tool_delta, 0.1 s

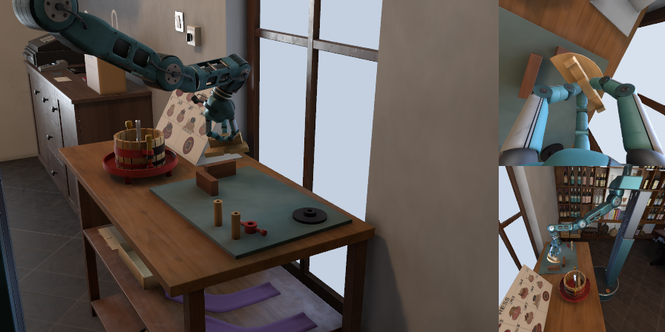R -79 515 1680, 9 91 40, 88 -26 41, 11, tips 0 -9 149, 20 11 153, -8 5 148. Base. Camera 678, 0 34 94, 100 0 0

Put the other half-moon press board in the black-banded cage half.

R552489495502497526489t500505497i480488489m508495495 B500500500
